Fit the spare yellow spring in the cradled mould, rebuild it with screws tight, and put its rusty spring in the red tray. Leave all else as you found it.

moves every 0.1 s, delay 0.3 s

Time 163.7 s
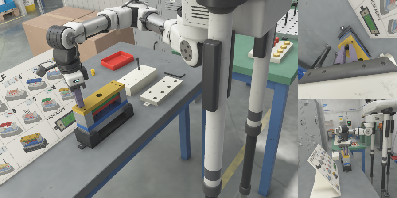C534 R432637449500600500455500590012e481591524

R500464500e502466498
R500452501e503463497
R501445502500502500500e507456496
R502448506500505500500e513455497
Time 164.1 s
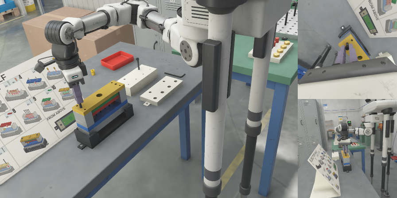C534 R432632449500600500455500590012e481588524

R506461520500517500500e525464505
R510477535500531500500
R513491548500542500500
R515497553500546500500
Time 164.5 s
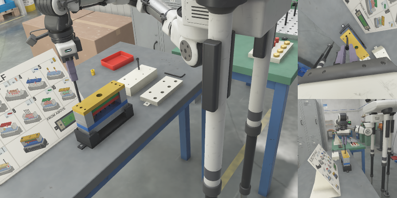C534 R432611451500600500460500592012e484571523

R515500555500548500500
R515500556500549500500
R515500556500549499500
R516500556500549500500e547499508
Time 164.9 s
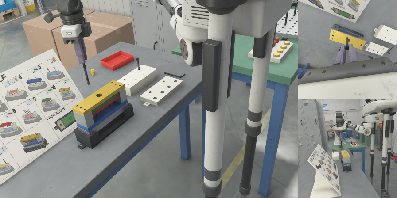C534 R438607470500600500518500598012e501565529

R516500556501549500500e545498505
R516500556501549500500e543494501
R515500555500549500500e540490497
R515500555500549500500
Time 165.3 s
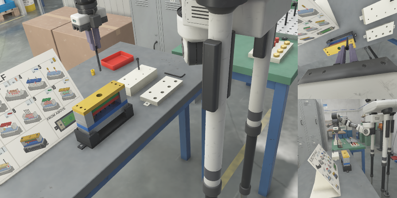C534 R445607493499600500577501564012e523563533

R515500555500549500500
R515501555501548500500
R514510550501543500500
R511521541500536500500e514516504
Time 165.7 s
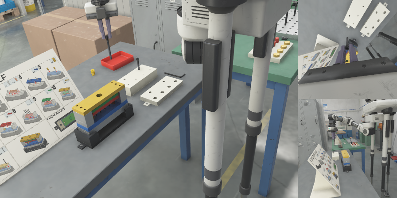C534 R452607512500600500600500509012e539561532

R507537527500524500500e508528509
R504550515500513500500
R501555506501505500500
R500553501
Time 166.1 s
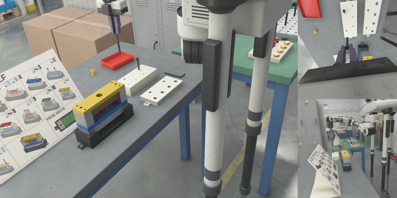C534 R458611532500600500586500450012e548561531

R500541500
R500528500500500500500
R500513500
hold
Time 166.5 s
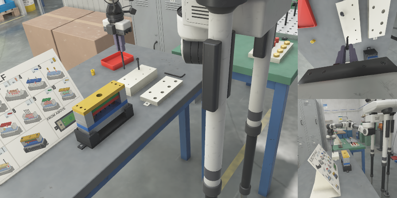C534 R459635536500600500580500440012e550572534

hold
hold
hold
R499500499
R499501498
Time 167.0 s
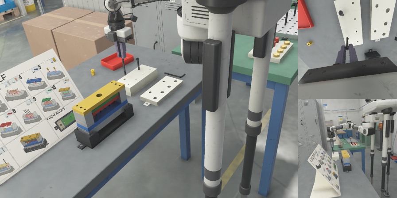C534 R459640536500600500580500439012e550576535

R498503497
R498504497
R498504497
R498504497
R498505497
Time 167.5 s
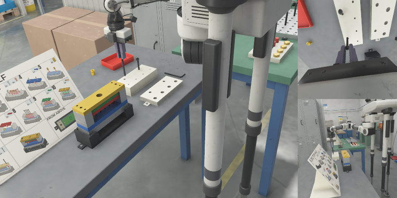C534 R459640535500600500580500439012e549576535

R498506498
R499506499
R500506500
R500506500
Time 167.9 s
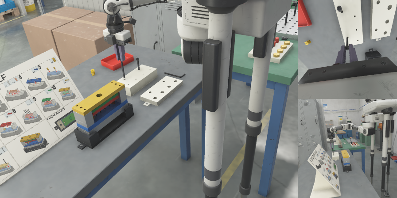C534 R458642534500600500580500439012e548577536

R500506500
R500505500
R500506500
R500506500
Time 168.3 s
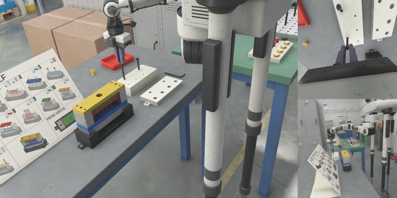C534 R458645534500600500580500439012e548578536

R500506500
R500505500
R500506500
R500506500
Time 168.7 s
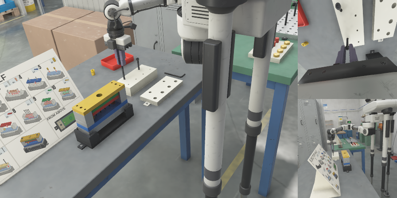C534 R458647534500600500580500439012e548579536

R500506500
R500506500
R500506500
R500506500
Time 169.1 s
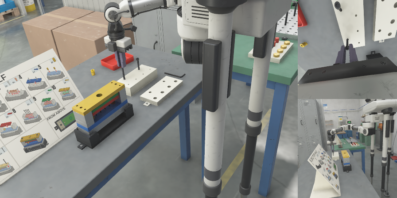C534 R458649534500600500580500439012e547580537

R500505500
R500505500
hold
hold
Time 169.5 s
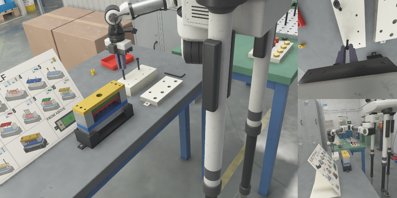C534 R458652534500600500580500439012e547581537

R500500500
hold
R500500500500500500512
hold
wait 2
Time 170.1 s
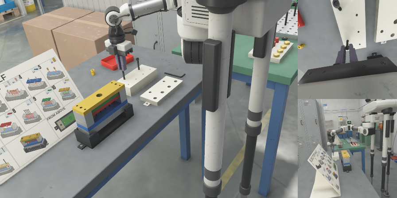C534 R458653534500600500580500439012e547582537

R500499500
R500492500
R500482500
R501467499
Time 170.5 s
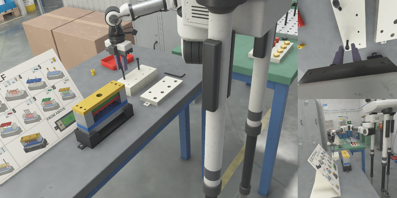C534 R458653534500600500580500439024e547582537

R500457496500500500507
R497459481
R494471464500500500516
R492486451
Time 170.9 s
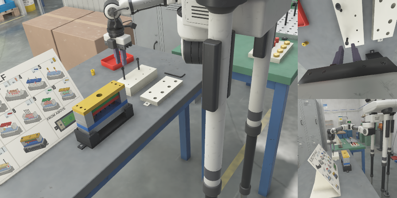C534 R458646534500600500580500439024e548579536

R492496446500500500511
R492500444
R491500444499500500508
R491500444
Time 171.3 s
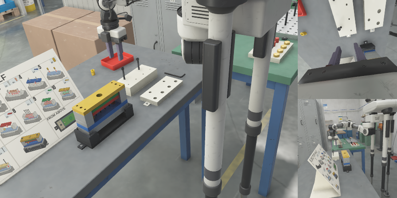C534 R455634519500600501580501439047e545571535

R491501444500500500509
R492500444
R492500444499500500508
R492500445
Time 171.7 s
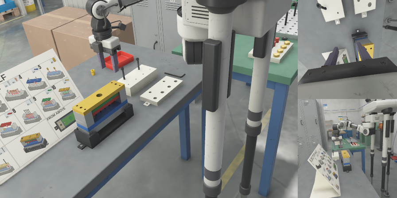C534 R451634496500600500579500439064e534568535

R492501449
R494503463
R496506478
R499505492
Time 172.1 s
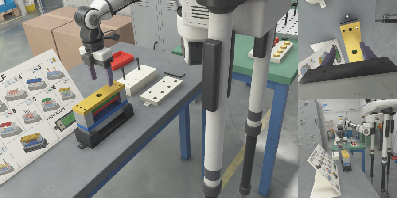C534 R446634474500600500579500439074e517564533

R500502497500499500503
R500500500
R499500500500500500500
hold
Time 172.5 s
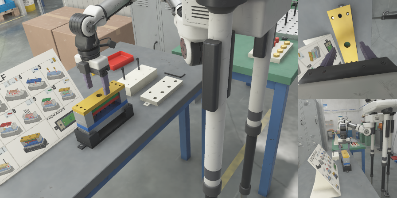C534 R445635466500600500579500439074e507563530

hold
hold
hold
R500504500
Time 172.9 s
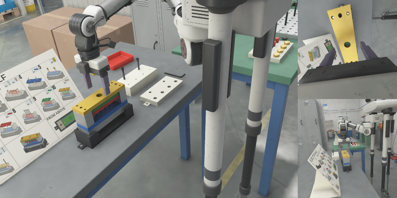C534 R445636466500600500580500439077e506563530

R500509500
R500514500
R500516500
R500514500
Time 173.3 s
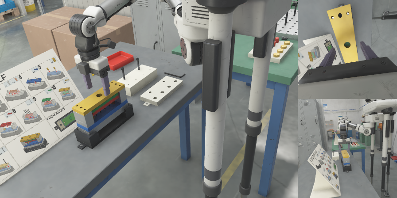C534 R445637466500600500580500439077e506563530

R500510500
hold
hold
R500500500
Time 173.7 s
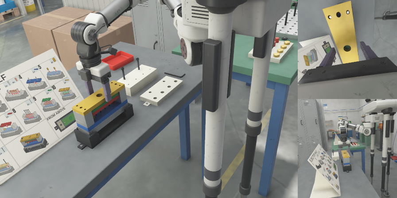C534 R445642466500600500580500440077e505566531

R500500500500500500460
R500500500500500500460
R500500500500500500460
hold
R500500500500500500460
R500500500500500500460
R500500500500500500490
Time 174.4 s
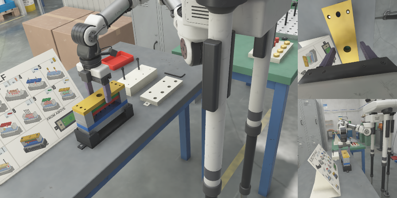C534 R445643466500600500580500440070e504566531

R500500500500500500490
R500500500500500500490
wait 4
R500492500
R502483502
R511478513
R523479525
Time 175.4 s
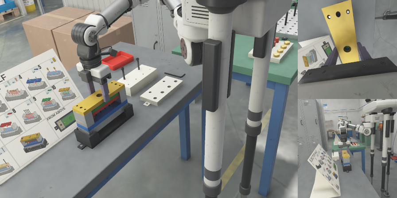C534 R445643466500600500580500440058e504566531

R533487536
R538494541
R540499543
R540500543
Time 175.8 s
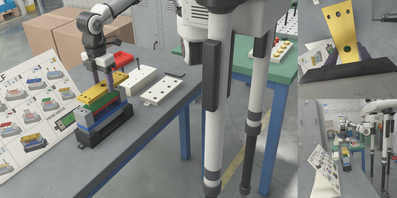C534 R449636470500600500580500440058e514563532

R539500542
R539499543
R539499543
R539499543
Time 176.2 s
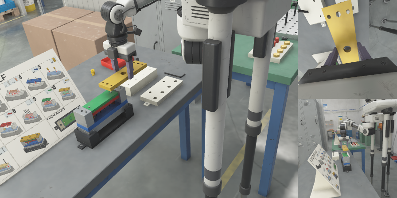C534 R465635487500600500580500440058e542566534

R539499543
R538502542
R533515536
R526531528
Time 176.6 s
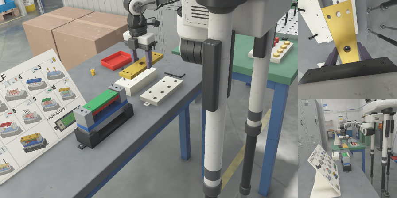C534 R482635503500600500580500440058e569572527

R514546516
R505553507e504529502
R500555501e496530506
R499551499e497529505
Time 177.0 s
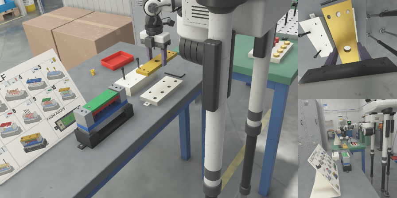C534 R497644519500600500580500440058e586579518

R499538499e495520504
R499525499
R499513500
R500509499500500500516
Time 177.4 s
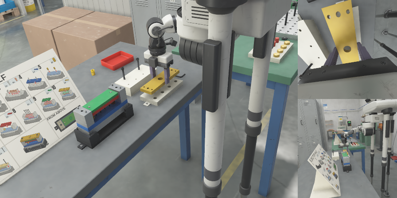C534 R498666519500600500580500440058e587591519

R500503500
hold
hold
hold
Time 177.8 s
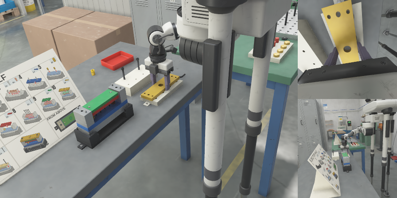C534 R497671519500600500580500440058e586595520

hold
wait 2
R500492500
R500482500
R500467500
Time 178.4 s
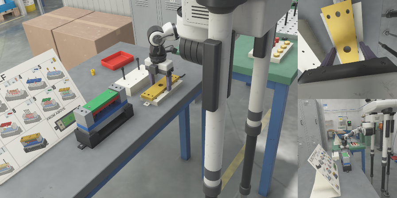C534 R497671519500600500580500440074e586595520

R500455500
R500447500
R499445498e500476496
R491449490e493478502
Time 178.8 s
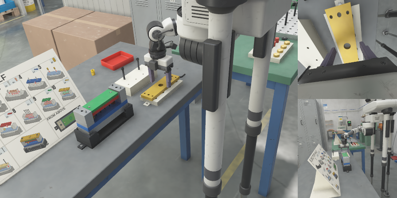C534 R497664519500600500580500440074e587591520

R482457481e481478509
R472473470e467478517
R465487462499500500497e455484523
R462496459
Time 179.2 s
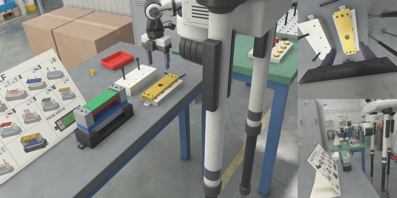C534 R496643518500600500580500439074e586580519

R461499459
R462500458
R462500458
R462500458
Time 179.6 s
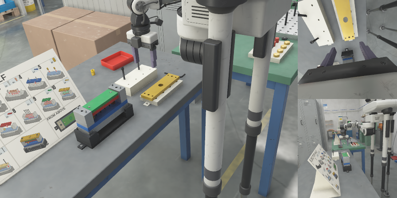C534 R485635506500600500580500440073e570573527

R462500459
R462500459500500501497
R462500459
R463501459
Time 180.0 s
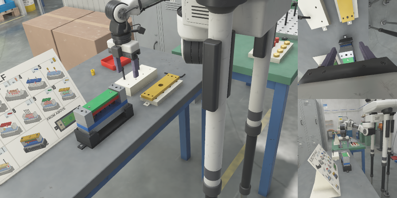C534 R467635488500600500580500439071e544568534

R466503463
R478509476
R490514490
R498511498
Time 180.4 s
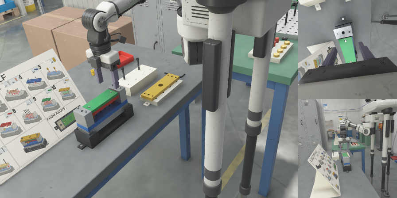C534 R451636472500600500579500439068e516564533

R500504500
hold
hold
R500508500
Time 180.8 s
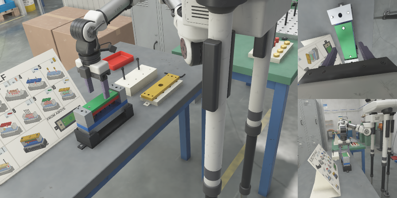C534 R444640466500600500579500439068e505565531

R500515500500500499500
R500517500
R500514501
R501508500
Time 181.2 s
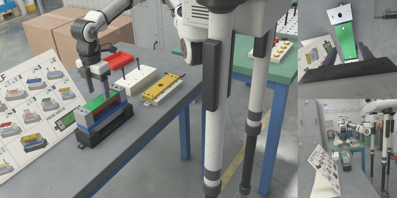C534 R445641466499600500579500439068e505566531

hold
R500500500
R500500500500500500460
R500500500500500500460
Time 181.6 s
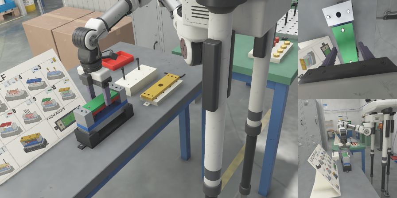C534 R445647466500600500579500439068e504568531

R500500500500500500460
R500499500500500500460
R500500500500500500490
R500500500500500500490
